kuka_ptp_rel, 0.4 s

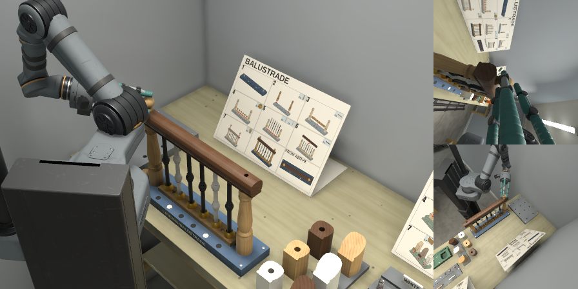R joints 8 -71 40 126 -68 107 -10, 390 -40 1188, 12 -97 -23, 85 -2 52, 40. Torso joints 897. Base. Camera -885 -385 2083, 78 9 -63, 11 -99 -1

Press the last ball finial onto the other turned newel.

PTP_REL {A1 3.12, A2 -3.43, A3 -18.81, A4 -5.45, A5 1.08, A6 6.50, A7 -16.08}
SET_torso({t1 0.9})
